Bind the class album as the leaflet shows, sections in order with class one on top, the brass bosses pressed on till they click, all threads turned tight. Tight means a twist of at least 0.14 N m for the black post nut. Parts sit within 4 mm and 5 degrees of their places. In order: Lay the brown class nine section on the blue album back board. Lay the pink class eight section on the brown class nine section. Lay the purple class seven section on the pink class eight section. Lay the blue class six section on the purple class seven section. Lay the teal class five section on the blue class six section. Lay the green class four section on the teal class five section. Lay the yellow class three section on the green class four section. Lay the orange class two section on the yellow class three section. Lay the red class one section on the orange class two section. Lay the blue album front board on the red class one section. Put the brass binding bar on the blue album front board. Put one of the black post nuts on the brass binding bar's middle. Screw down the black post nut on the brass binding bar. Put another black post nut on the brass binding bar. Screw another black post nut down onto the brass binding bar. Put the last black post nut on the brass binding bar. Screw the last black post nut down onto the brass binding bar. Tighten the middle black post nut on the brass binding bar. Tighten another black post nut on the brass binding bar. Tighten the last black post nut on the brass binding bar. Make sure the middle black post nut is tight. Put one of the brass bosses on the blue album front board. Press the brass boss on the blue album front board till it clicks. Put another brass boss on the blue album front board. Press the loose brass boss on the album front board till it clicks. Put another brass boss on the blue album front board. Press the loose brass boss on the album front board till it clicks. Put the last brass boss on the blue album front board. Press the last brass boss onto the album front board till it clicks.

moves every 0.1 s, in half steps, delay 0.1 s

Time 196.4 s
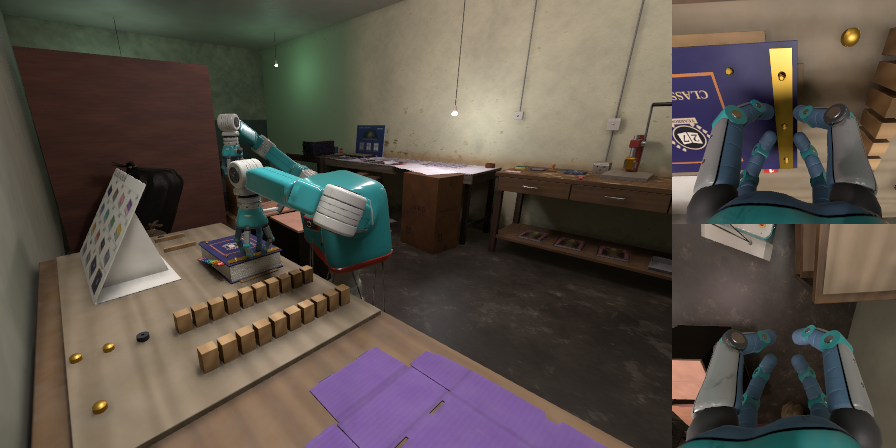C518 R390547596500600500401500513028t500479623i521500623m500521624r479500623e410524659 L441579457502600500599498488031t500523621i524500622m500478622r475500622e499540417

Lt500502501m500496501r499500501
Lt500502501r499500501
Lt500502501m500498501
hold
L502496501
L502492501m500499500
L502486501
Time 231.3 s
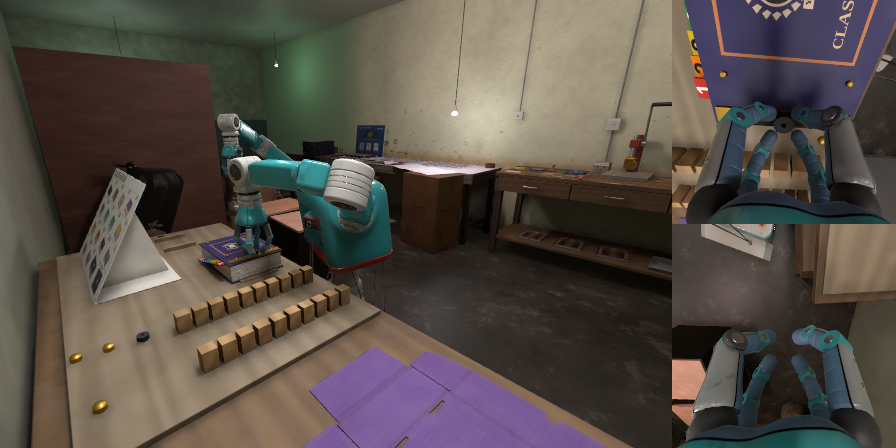C518 R390547596500600500401500513028t500479623i521500623m500521624r479500623e410524660 L441578456500600500488500599026t500520623i520500623m500481623r480500623e504527421

L502496501500388500500
L500498500500388500500
L502498501500388500500e502490505
L502496501500388500500
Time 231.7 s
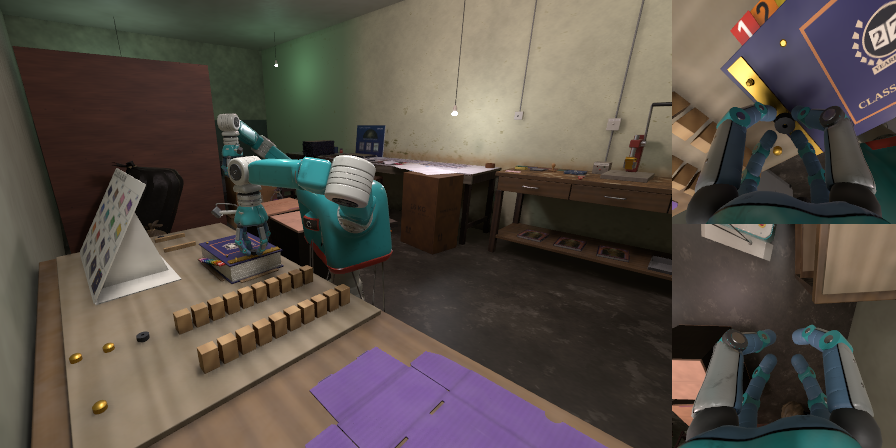C518 R390547596500600500401500513028t500479623i521500623m500521624r479500623e410524659 L441578456500600500418500558027t500520623i520500623m500480623r480500623e505526422

L502496501500388500500
L502498501500386500500
L502498501500386500500e502488505
L502498501500388500500
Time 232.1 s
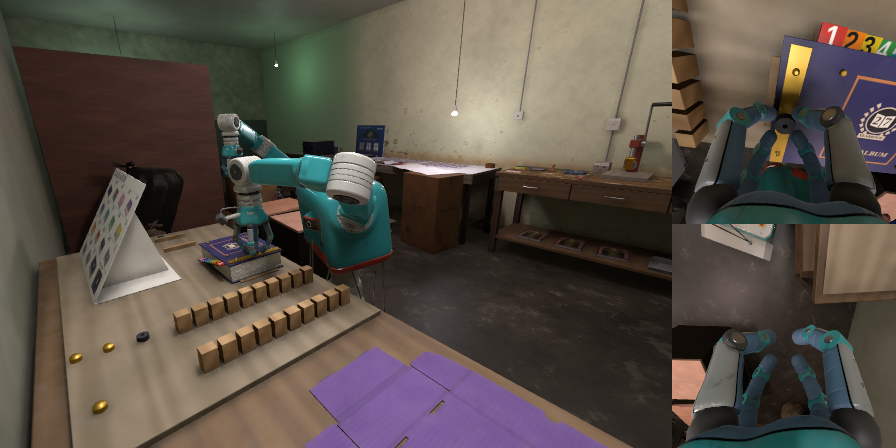C518 R390547596500600500401500513028t500479623i521500623m500521624r479500623e410524659 L441578456500600500402500479027t500520623i520500623m500480623r480500623e506524423

L502496501500388500500
L500498500501386498500
L500496500500386500500e501488507
L502498501498386499500
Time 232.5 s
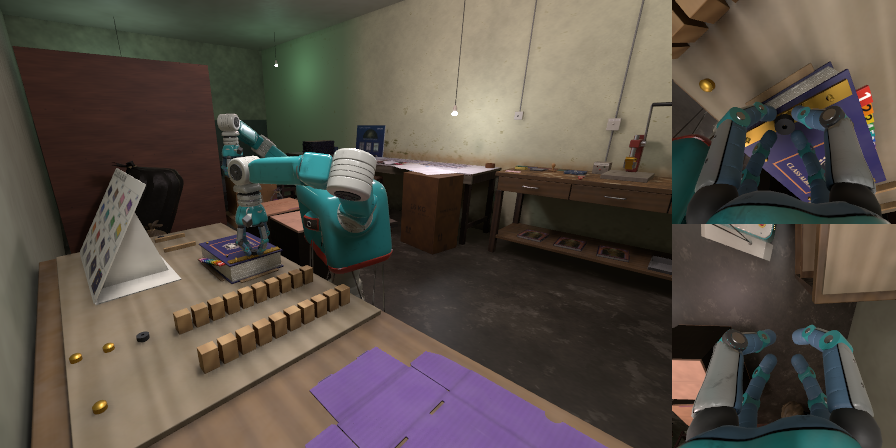C518 R390547596500600500401500513028t500479623i521500623m500521624r479500623e410524660 L441578456500600500441500419027t500520623i520500623m500480623r480500623e506523423

L502496501500388500500
L502498501500388500500
L502498501500386500500e501490507
L502498501500388500500
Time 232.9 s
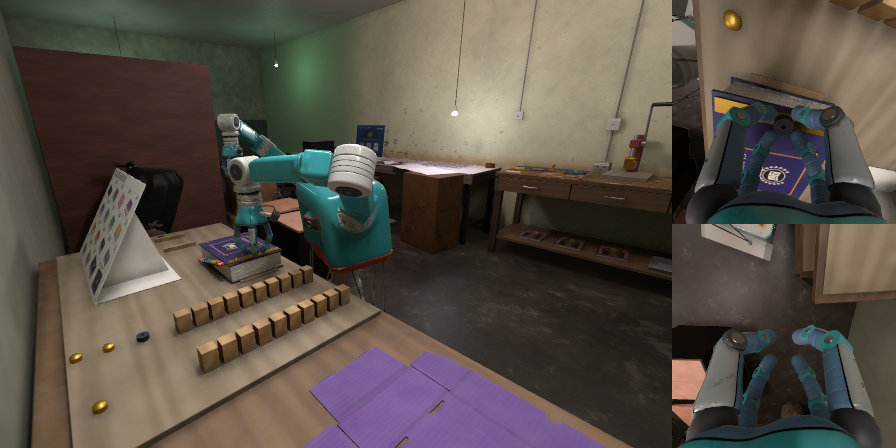C518 R390547596500600500401500513028t500479623i521500623m500521624r479500623e410524659 L441578456500600499520499402027t500520623i520500623m500480623r480500623e506521424

L500498500500412500500t500494500i495500500m500504501r505500500
L500502500500456500500
L502504501t500494500i494500500m500505500r506500500
Lt500494500i499500500m500506500r506500500
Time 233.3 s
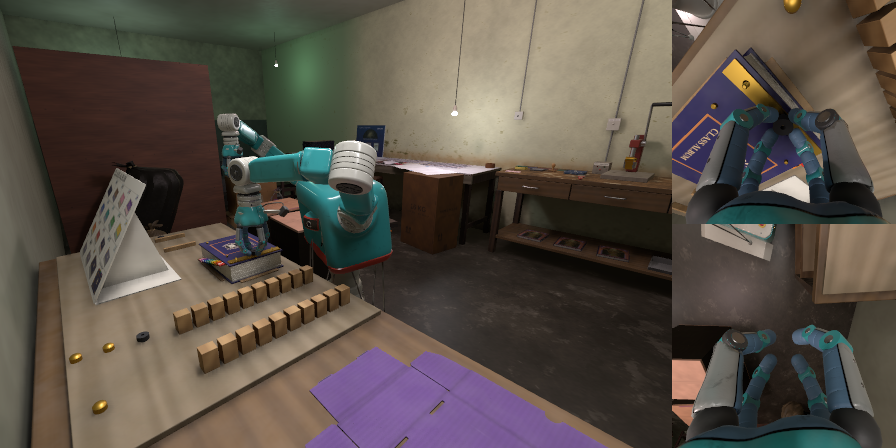C518 R390547596500600500401500513028t500479623i521500623m500521624r479500623e410524659 L441578456500600499573499432020t500516624i517500624m500482624r483500623e506519425

Lt500496498i495500498m500505498r504500498
Lt500491495i487500493m500514493r513500493
Lt500485491i478500487m500522487r521500487
L502498501500526500500t500488493i483500491m500517490r516500491
L502498501500570500500
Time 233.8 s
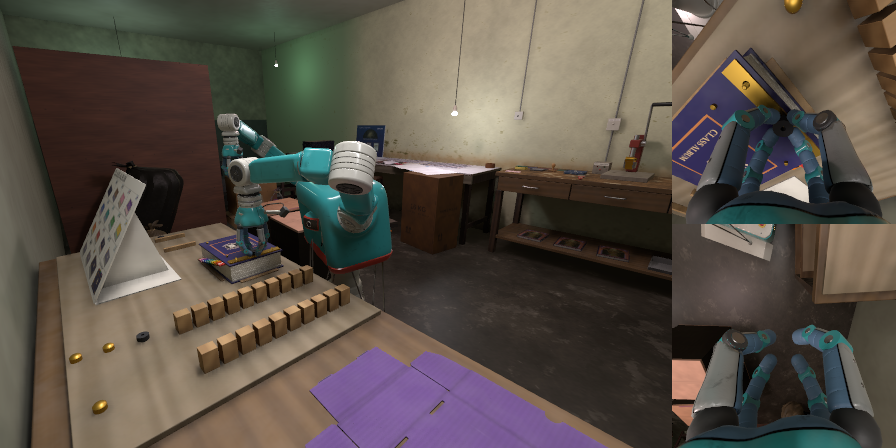C518 R390547596500600500401500513028t500479623i521500623m500521624r479500623e410524659 L441578456500600499573499432016t500514623i515500623m500484623r485500623e506519425

L502496501500600500500t500489494i484500492e499504497
L502496501500610500500
L502496501500612500500t500488494i483500491m500518491r517500491
L502496501500612500500t500487492i481500489m500520489r519500489
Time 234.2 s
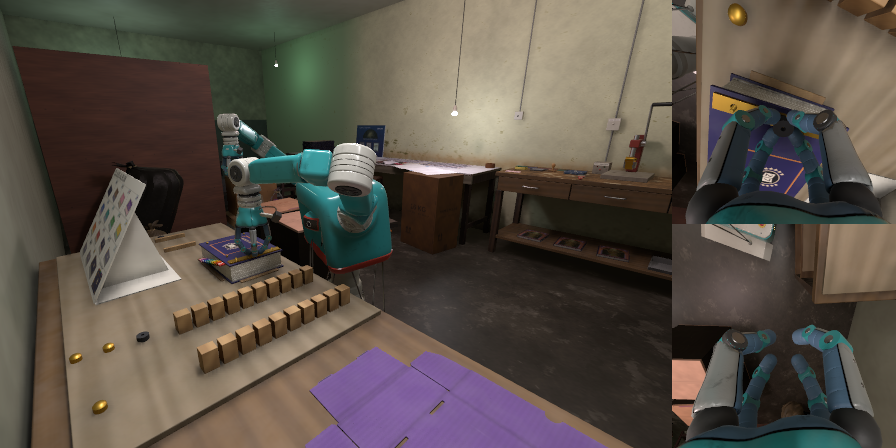C518 R390547596500600500401500513028t500479623i521500623m500521624r479500623e410524659 L441578456500600499518499402016t500514623i515500623m500484623r485500623e506521424

L504496502500612500500t500485491i479500487m500522487r521500487e499506497
L504496502500612500500t500484491i478500487r522500487
L504496502500612500500r522500486
L504496502500612500500m500522487e502504496
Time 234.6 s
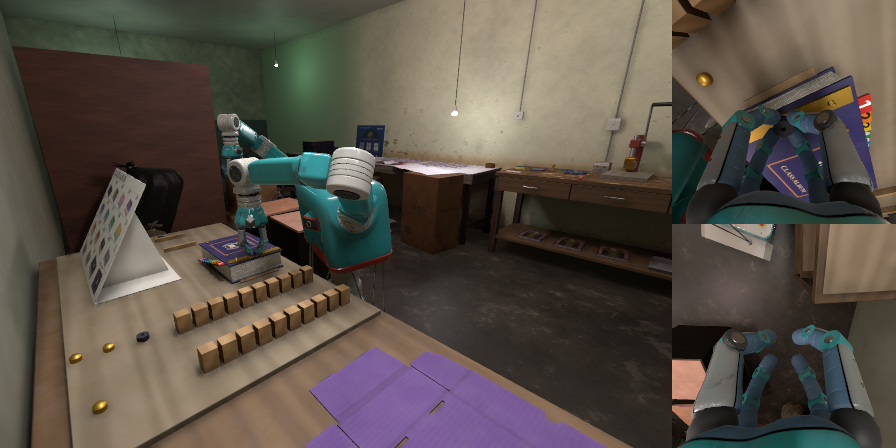C518 R390547596500600500401500513028t500479623i521500623m500521624r479500623e410524659 L441579456500600499440500420015t500514623i514500623m500485623r485500623e505522424

L504496500500612500500
L504496500500612500500
L504496500500612500500
L504496500500612500500e502506496
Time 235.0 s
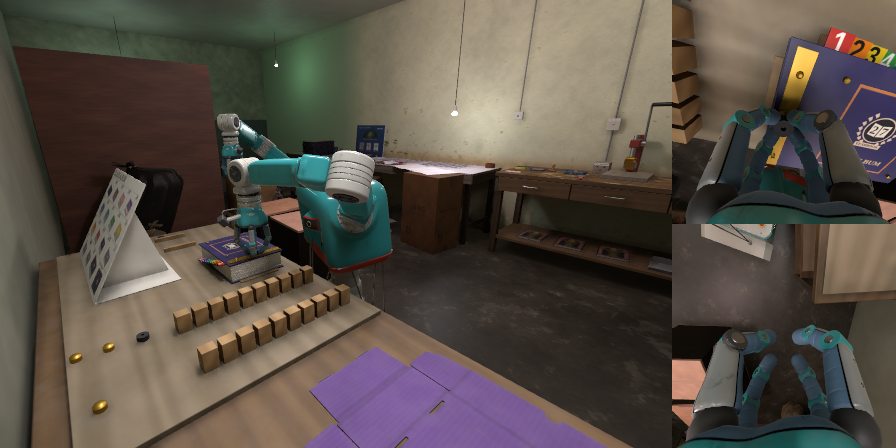C518 R390547596500600500401500513028t500479623i521500623m500521624r479500623e410524659 L441579456500600499400500490015t500514623i514500623m500485623r485500623e505524423

L504496500500612500500
L504496500500610500500
L505496498500612500500e502506496
L503496497500612500500
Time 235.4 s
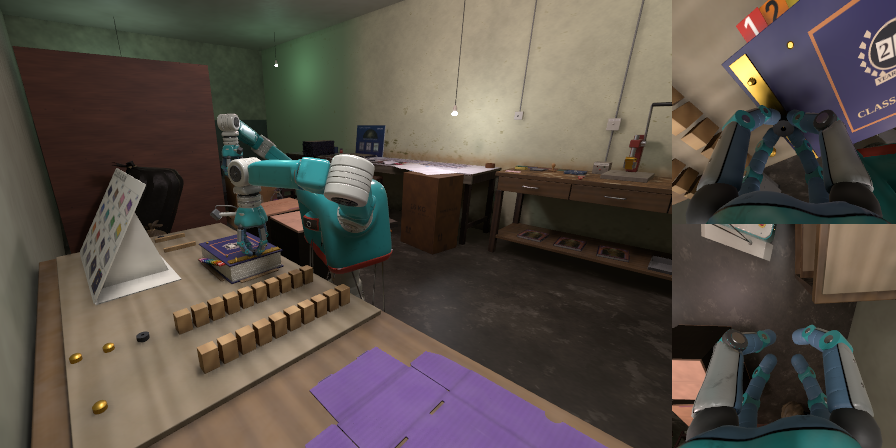C518 R390547596500600500401500513028t500479623i521500623m500521624r479500623e410524659 L441579456500600499425500566015t500514623i515500623m500485623r486500623e505526422

L503496497500612500500
L503496497500612500500
L503496499500610500500e501504498
L503496499500610500500
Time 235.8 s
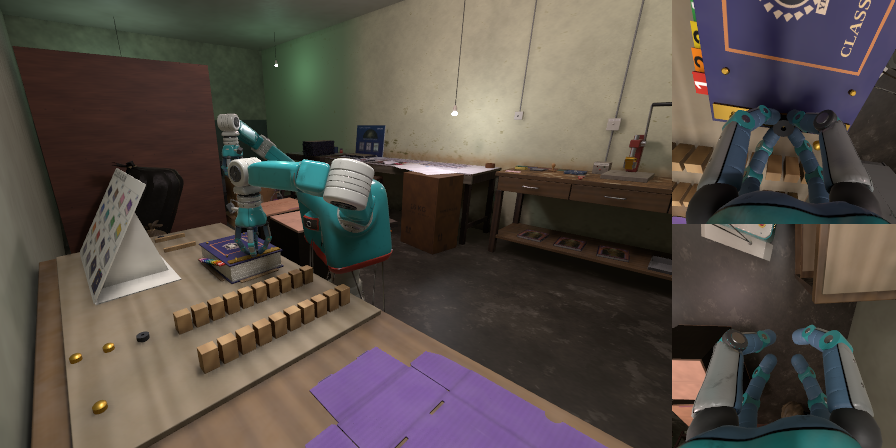C518 R390547596500600500401500513028t500479623i521500623m500521624r479500623e410524660 L441579456500600500499500600015t500514623i515500623m500485623r486500623e504528421

L503496499500612500500
L503496499499612502500e501504498
L503496499499612502500
L503496499500612500500
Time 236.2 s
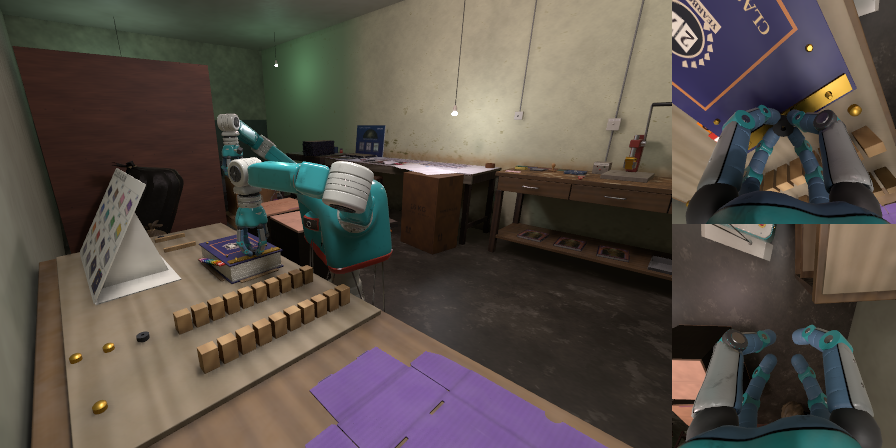C518 R390547596500600500401500513028t500479623i521500623m500521624r479500623e410524659 L441579456500600500572500569015t500514623i515500623m500485623r486500622e504529421

L501496498500612500500
L501496498500612500500e498502499
L503494499500590500500t500492496i488500495m500512495r511500495
L502494501500552500500t500501500i499500500m500501500r500500501
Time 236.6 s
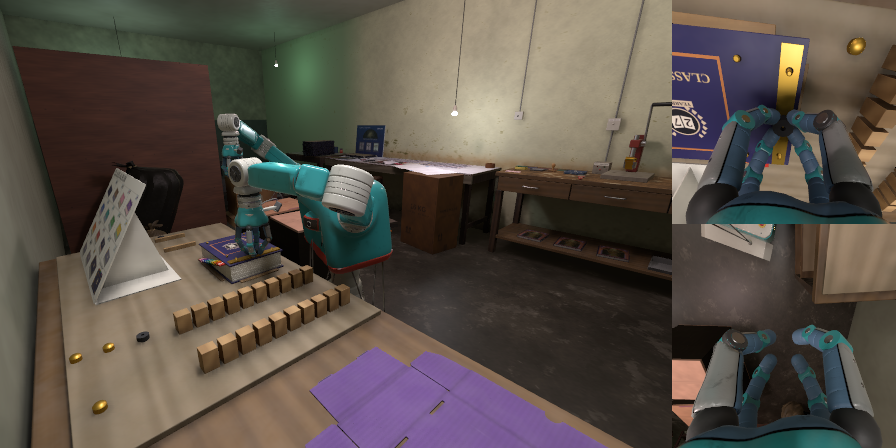C518 R390547596500600500401500513028t500479623i521500623m500521624r479500623e410524659 L441579456500600500600500493015t500514623i515500623m500485623r486500622e504530420

L502494501500500500500t500502500i501500500m500499500r499500500
L502494501500448500500t500503499i502500499m500498499r498500499
L499494502500416500500t500503500i503500499m500497499r497500499
L499496502498406499500t500503500i503500499m500497499r497500499
